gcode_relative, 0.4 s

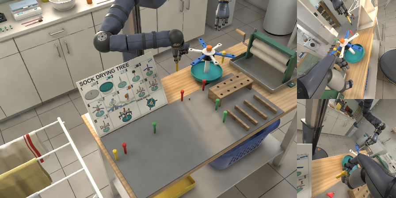R 304 -290 1106, 1 0 -100, -10 99 0, 12, tips 15 33 124, 24 60 125, 6 59 125, -10 42 56, -22 42 51. L 405 158 1062, 0 0 -100, -20 98 0, 35, tips 15 -22 124, 23 -72 125, 6 -72 125, -10 -40 66, -21 -39 60. Base. Camera 685 -1386 1984, -32 63 -71, 91 41 -5

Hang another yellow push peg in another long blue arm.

T1 G91 G1 X29.7 Y57.0 Z7.7 A-0.1 B0.1 C17.4 S0.0
